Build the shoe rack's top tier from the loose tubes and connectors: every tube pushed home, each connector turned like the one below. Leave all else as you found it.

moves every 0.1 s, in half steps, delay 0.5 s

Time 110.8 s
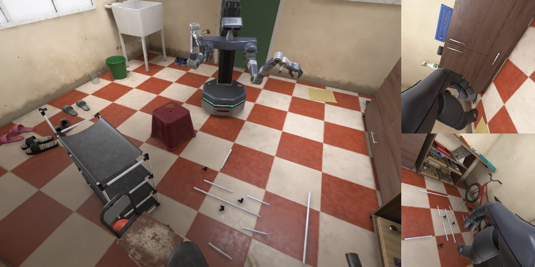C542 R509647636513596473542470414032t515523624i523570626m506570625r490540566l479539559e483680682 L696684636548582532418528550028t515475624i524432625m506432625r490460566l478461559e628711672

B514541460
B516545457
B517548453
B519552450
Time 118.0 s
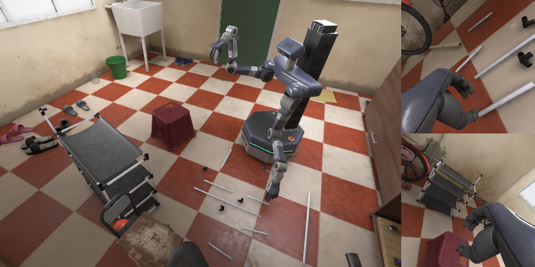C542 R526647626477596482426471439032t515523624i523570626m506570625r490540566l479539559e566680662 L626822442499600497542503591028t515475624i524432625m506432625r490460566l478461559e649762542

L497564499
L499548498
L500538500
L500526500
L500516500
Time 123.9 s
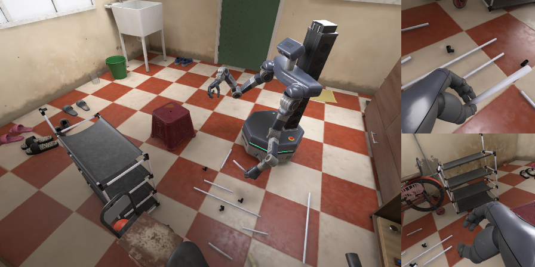C542 R529707585520563425404497472032t515523624i523570626m506570625r490540566l479539559e585738656 L589805483478578559565467568007t515465624i524443626m506443625r490457556l478458551e646762542

R504562459481508482500 L440464567530512515500
R504564459481508482500 L440464567530510515500
R502564460480508483500 L440464569532510514500
R502564460480508483500 L441464571532510514500
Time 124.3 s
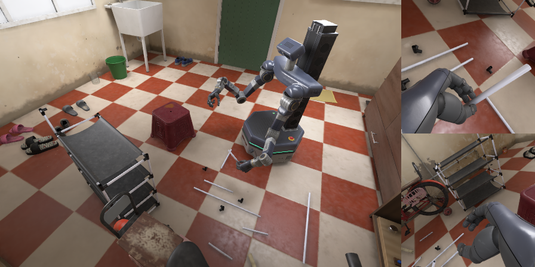C542 R530720575524547415403507477032t515523624i523570626m506570625r490540566l479539559e595748652 L576796499475558578575460553007t515465624i524443626m506443626r490457556l478458551e643762541

R504564459479506481500 L441464571532510514500
R504564459479506481500 L440466569532510514500
R504564459481508482500 L438466570530510515500e462486508
R506558463482508484500 L443468566528510514500
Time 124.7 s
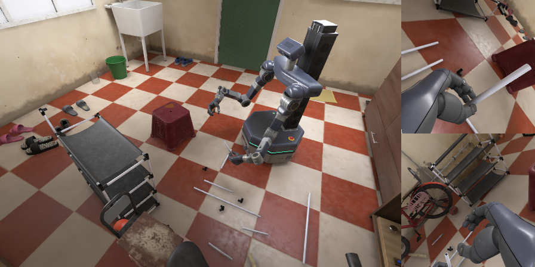C542 R531734566525531408404518480032t515523624i523570626m506570625r490540566l479539559e605754648 L562788514478535591583458537007t515465624i524443626m506443626r490457556l478458551e639761541

R503536477489504489500 L465478541517506510500
L488492514
hold
R503498501500500500500
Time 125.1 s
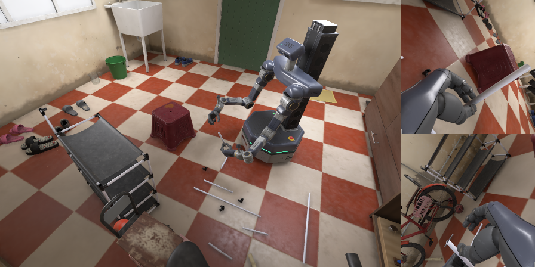C542 R531746558524514404406527481032t515523624i523570626m506570625r490540566l479539559e611757645 L551780528482513598589460522007t515465624i524443626m506443626r490457556l478458551e634759541

hold
hold
R502498475
R506498454
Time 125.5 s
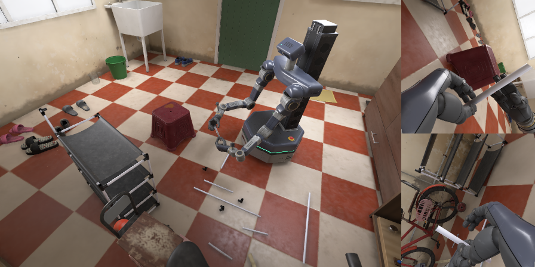C542 R532756551521502402408535481032t515523624i523570626m506570625r490540566l479539559e614758643 L541774539488495599593466510007t515465624i524443626m506443626r490457556l478458551e629757542

R508498457499500498500
R507498475
R506498482
R504498485
R502498490
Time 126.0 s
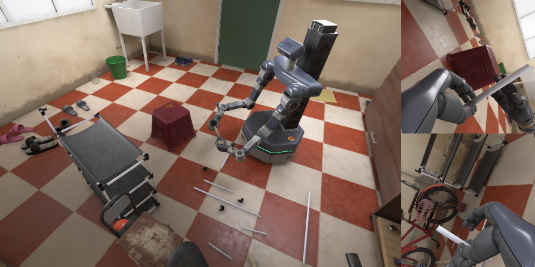C542 R532756549521502402408535481032t515523624i523570626m506570625r490540566l479539559e613758643 L541774539487495599593466510007t515465624i524443626m506443626r490457556l478458551e629757543

hold
hold
hold
hold
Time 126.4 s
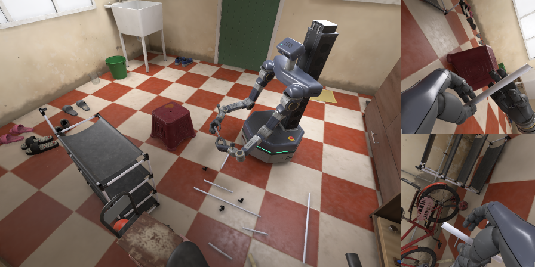C542 R533756543521502402408536481032t515523624i523570626m506570625r490540566l479539559e612757641 L541774539487495599593466510007t515465624i524443626m506443626r490457556l478458551e629757543

hold
R500498500
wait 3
Rt500504500i500494500m500495500
hold
Ri500494500m500495500
Rt500504500i500494500m500495500
Rt500504500i500494500m500495500
Ri500494500m500495500
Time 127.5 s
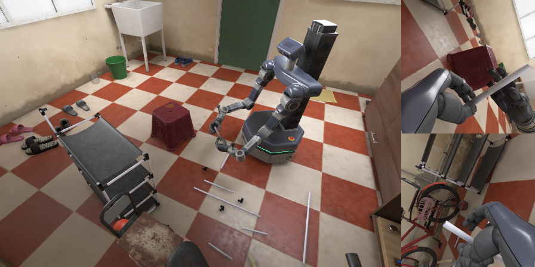C542 R533755541521502402408535481032t515523624i523570626m506570625r490540566l479539559e611757640 L541774539487495599593466510007t515465624i524443626m506443626r490457556l478458551e629757543

Rt500504500i500495500m500495500
Rt499504500m500495500
Rt499504500m500496500
Rt500505498i499495498m500497498r500500499
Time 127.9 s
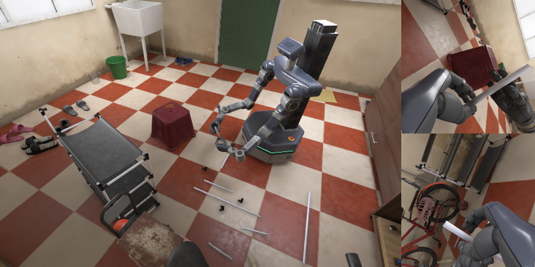C542 R533755541521502402408535481022t515527624i524563626m506565625r490540566l479539559e611757640 L541774539487495599593466510007t515465624i524443626m506443626r490457556l478458551e629757543

Rt502519493i498489495m499492495r500500497l500500498
Rt504530487i497484493m499487493
Rt503528488m499488494r500500497l501500497
Rt504529487i497484494m499488494r500500497
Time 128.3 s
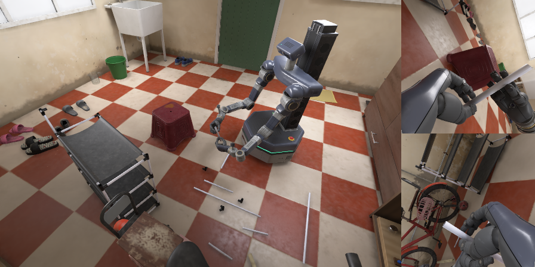C542 R533755541521502402408535481012t516531624i524557626m506559625r490540566l479539559e611757640 L541774539487495599593466510007t515465624i524443626m506443626r490457556l478458551e629757543

Rl501501498
Rt503527489i496485494r500500497l500500498
Rt503525490i495486494m500489495r500500497l500500498
Rt502522491i496487494m500491495l500500498
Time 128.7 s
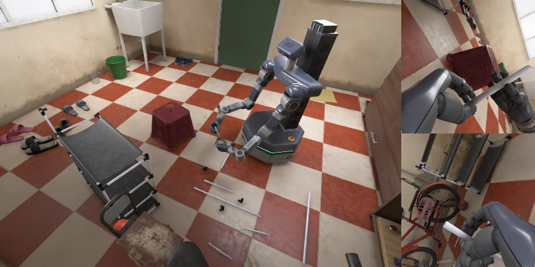C542 R533755541521502402408535481007t515534624i524555625m506556624r490540564l478539558e611757640 L541774539487495599593466510007t515465624i524443626m506443626r490457556l478458551e629757543

Rt502520492i497488495m500492496r500501497l500501498
Rt502519493i498489495l500501498
Rt502518494i497490496m500493497l500501498
Rr499501498
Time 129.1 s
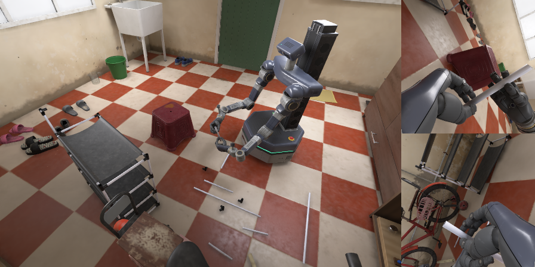C542 R534755541521502402408536481006t516534624i525555626m505556624r490540561l479540555e611757640 L541774539487495599593466510007t515465624i524443626m506443626r490457556l478458551e629757543

Ri497489496l500501499
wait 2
Rt502519493r500502499 Lt500495499i500503499m500502499
Lt501500500i500501500m500501500
Lt500501500i500498500m500498500
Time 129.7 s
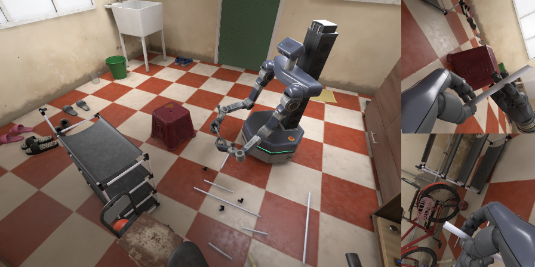C542 R533755541521502402408535481007t515533624i523555625m507556625r490541557l478541552e611757640 L541774539487495599593466510007t515465624i524443626m506443626r490457556l478458551e629757543

Lt500502500i500497500m500497500
Lt500503500i500496500m500495500
Lt500508500i500491500m500492500r500501502l500501501
Lt500509500i500490500m500490500r500503503l501503503
Lr500501505l500502505
Lr500501503l500501503
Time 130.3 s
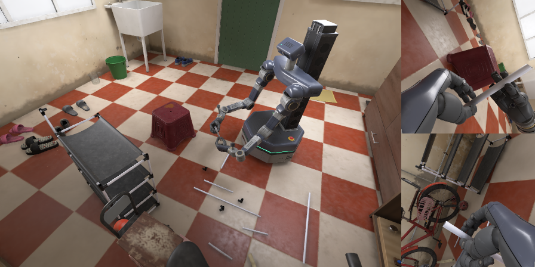C542 R533755541521502402408535481007t515534624i523555626m507556625r490543556l478542551e611757640 L541774539487495599593466510010t515467625i524442626m506442626r490457556l478458551e629757543

Lr500499505l500500502
Lr500501505l500499503
Lr500501505
hold
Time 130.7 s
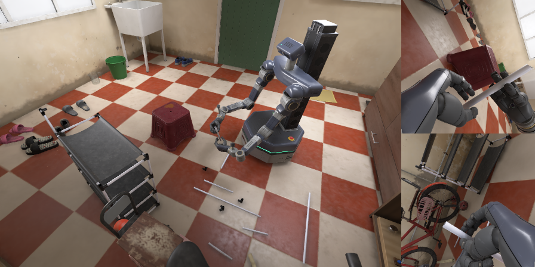C542 R533755541521502402408535481007t515534624i523555626m507556625r490543556l478542551e611757640 L541774539487495599593466510024t515473625i524434626m506434626r490458557l478460552e629757543

Ll501500501
hold
hold
L503500486t500501500i500499500m501499500l500501501
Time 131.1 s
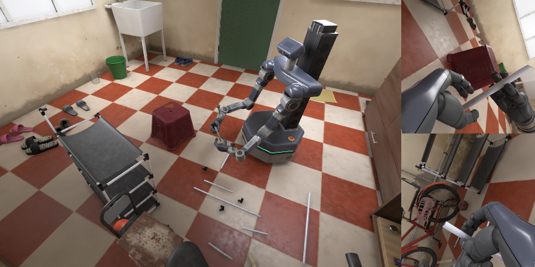C542 R533755541521502402408535481007t515534624i523555626m507556625r490543556l478542551e611757640 L541774539487495599593466510032t515477625i524430626m506430626r490459563l478461556e629757543

L506500467
L510504446
L516510430495500498500
L521516428484496494500
L525520431473494492500
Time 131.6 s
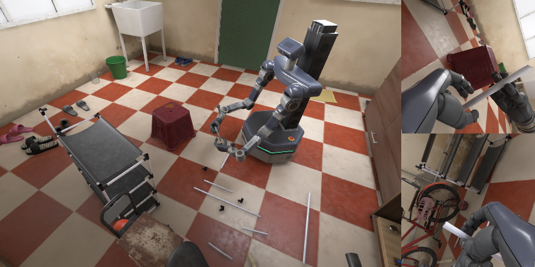C542 R533755541521502402408535481007t515534624i523555626m507556625r490543556l478542551e611757640 L541774539487495599593466510032t515477625i524430626m506430626r490460566l479460558e629757543

L528522434467494490500
L530524437465494489500
L531528439465494489500
L529528440465494489500
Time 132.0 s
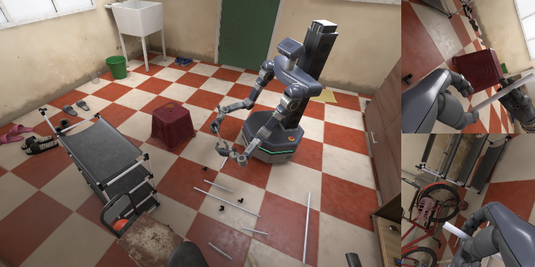C542 R533755541521502402408535481007t515534624i523555626m507556625r490543556l478542551e611757640 L544776526487498599593465512034t515478625i524429626m507429626r490460566l478461559e625755537

Rt503519493 L529528440467494488500
L529528440467494490500
L529528440466494491500
L529526440465494489500
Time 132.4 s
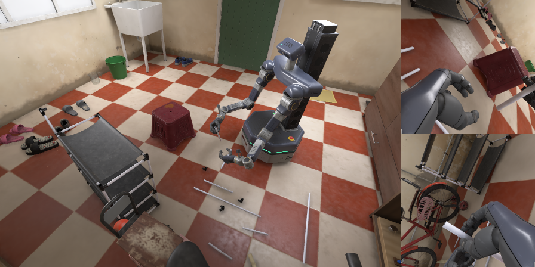C542 R533755541521502402408535481007t515534624i523555626m507556625r490543556l478542551e611757640 L549782513483520596589462524034t515478625i524429626m507429626r490460566l478461559e626755532

L529528442465494489500
L529528442467494490500
L529528442467492490500
L528528443465492489500
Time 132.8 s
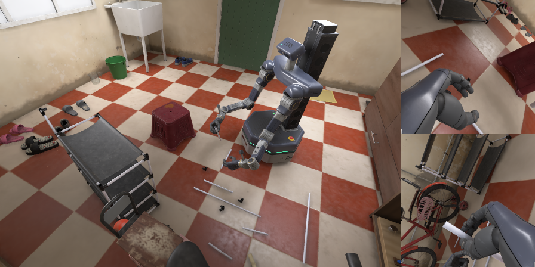C542 R533755541521502402408535481007t515534624i523555626m507556625r490543556l478542551e611757640 L556790497481548586584463539034t515478625i524429626m507429626r490460566l478461559e628756529

L528530443465494489500
L528528443465494489500
L528530443467494488500
L528530443467494490500
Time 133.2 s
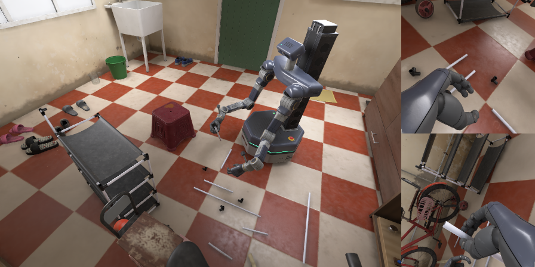C542 R533755541521502402408535481007t515534624i523556626m507556625r490543556l478542551e611757640 L563798484483569570579467552034t515478625i524429626m507429626r490460566l478461559e630756528

L528530443466494491500
L528530443465492489500
L528530443465492489500
L528532443465494489500
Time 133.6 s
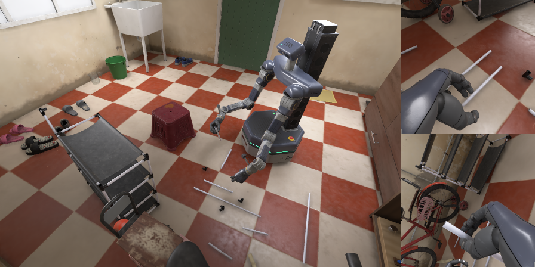C542 R533755541521502402408535481007t515534624i523556626m507556625r490543556l478542551e611757640 L569805470487586549574476563034t515478625i524429626m507429626r490460566l478461559e632757528

L528532443465494489500
L526528448467494490500
L515516470481496495500
L504504489493498499500
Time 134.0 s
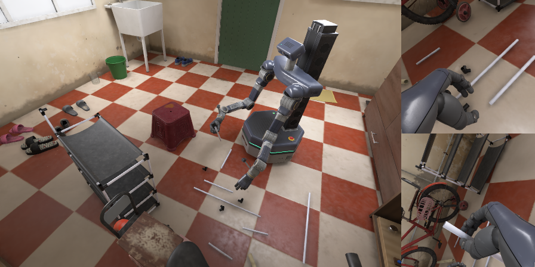C542 R533755541521502402408535481007t515534624i523556626m507556625r490543556l478542551e611757640 L576813456492597525569487572034t515478625i524429626m507429626r490460566l478461559e635758529

hold
L501498502
L501504502
L500536500
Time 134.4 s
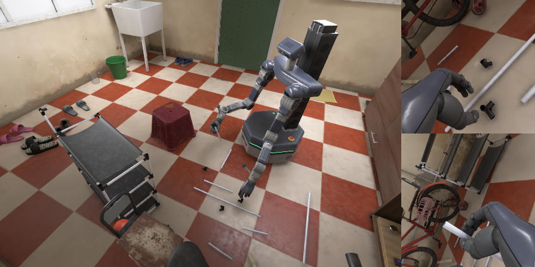C542 R533755541521502402408535481007t515534624i523556626m507556625r490543556l478542551e611757640 L582820444500600502565499576034t515478625i524429626m507429626r490460566l478461559e636758529

L500564500
L501564502
L500548500
L500536500
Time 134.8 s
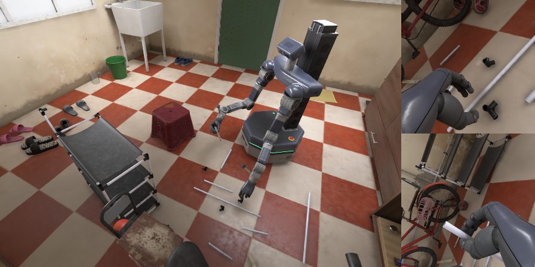C542 R533755541521502402408535481007t515534624i523556626m507556625r490543556l478542551e611757640 L582820443500600500565500576034t515478625i524429626m507429626r490460566l478461559e636758529

L500528500
L500524500
L501520502
L501510502
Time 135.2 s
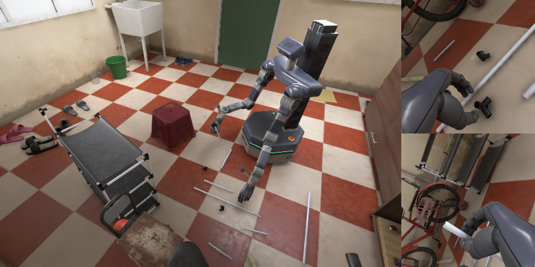C542 R533755541521502402408535481007t515534624i523556626m507556625r490543556l478542551e611757640 L582831443500600501565500576034t515478625i524429626m507429626r490460566l478461559e635758527

hold
L500498500
hold
Lt500495500i500505500m500505500
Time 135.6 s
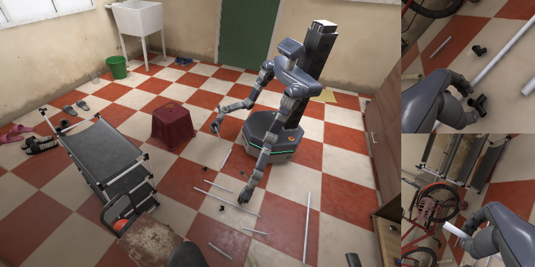C542 R533755541521502402408535481007t515534624i523556626m507556625r490543556l478542551e611757640 L582839443500600500564500576034t515478625i524429626m507429626r490460566l478461559e634757524

Lt500494500i500506500m500506500
Lt500494500i500506500m500506500
Lt500495500i500506500m500506500
Lt500495500i500506500m500506500
Lt500495500i500506500m500506500
Lt500495500i500507500m500506500
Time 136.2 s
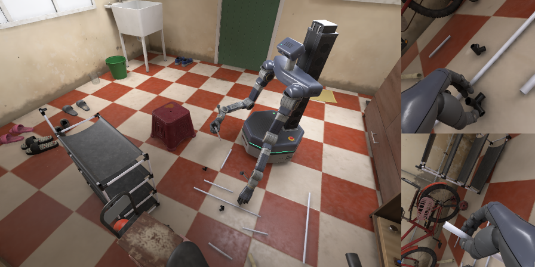C542 R533755541521502402408535481007t515534624i523556626m507556625r490543556l478542551e611757640 L582840443500600500564500576030t515476625i524431626m507431626r490460566l478461559e634756524

Lt500495500i500507500m500506500
Lt500495499i499503499m499503499
Lt501486495i498506497m499506496r500499498l501500498
Lt503477491i497509495m499509494r500500497
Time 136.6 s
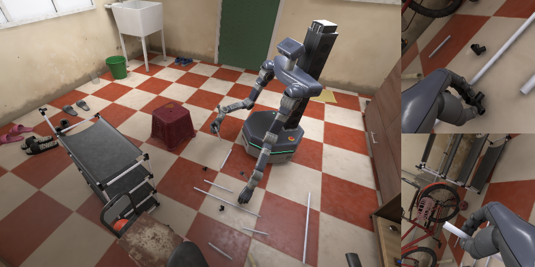C542 R533755541521502402408535481007t515534624i523556626m507556625r490543556l478542551e611757640 L582840443500600500564500576015t515469625i524439626m507439626r490460566l478461559e634756524

Lt503476490i498511495m499510494l501499497
Lt503476491i498513495m499511495r500500497
Lt502478492r500500497l501500498
Li497514495r500500497l500500498
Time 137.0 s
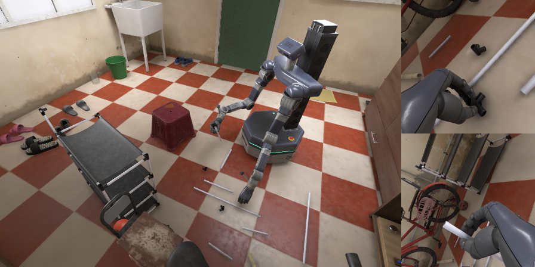C542 R533755541521502402408535481007t515534624i523556626m507556625r490543556l478542551e611757640 L582840443500600500564500576011t515469626i524443627m507442627r490460566l478461559e634756524

Lr500500497l500500498
hold
Lt500479492r500499497l500499498
hold
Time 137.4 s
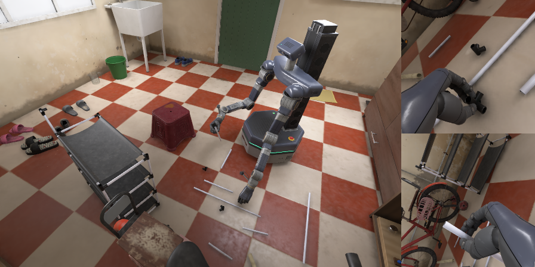C542 R533755541521502402408535481007t515534624i523556626m507556625r490543556l478542551e611757640 L582840443500600500564500576007t516464624i525442626m505443625r490460562l479460556e634756524

hold
Lr499499498l500499498
L500496500
L500484500
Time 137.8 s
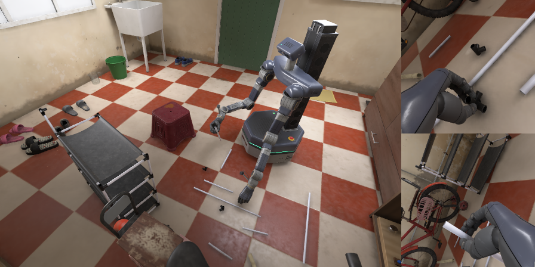C542 R533755541521502402408535481007t515534624i523556626m507556625r490543556l478542551e611757640 L582840443500600500564500576007t516464624i525442626m505443625r490460559l479460554e634756524

L500470500r500498499
L499450503
L499436507
R501498502 L496430517500504500500
R501500502 L494432531500510500500
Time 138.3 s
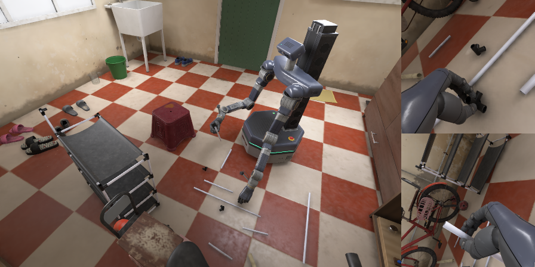C542 R533755541521502402408535481007t515534624i523556626m507556625r490543556l478542551e611757640 L582840443500600500564500576007t516464624i525442626m505443625r490459557l478459552e634756524

R501504506501500502500 L489436550499520503500
R500508511501498502500 L484440565500530504500
R502512514503492503500 L481444578500536504500t499479492i497514495m501510496
R501518517507488506500 L479446587500538504500
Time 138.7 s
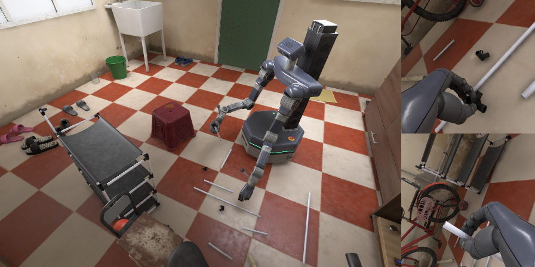C542 R533755541521502402408535481007t515534624i523556626m507556625r490543556l478542551e611757640 L582830444500600500565500576007t516464624i525442626m505443625r490457556l478459551e636758528

R500522520507486506500 L479448589500536504500
R501524523507486506500t504519493i498488495m499494497 L479446589500536504500
R503524523509486505500 L479446589502536504500
R501524523509486505500 L479446589502536504500
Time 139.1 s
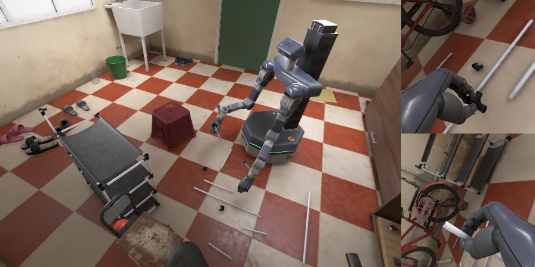C542 R533757542521502402408535481007t515534624i523556626m507556625r490543556l478542551e612757641 L579816454498600499575502567007t516464624i525442626m505443625r490457556l478459551e642761535

R504522524507484506500 L479448587500536504500
R505518526503486507500 L479448587500536504500
R507514525501486508500 L479446589500536504500
R508514525499484507500 L479446589500536504500
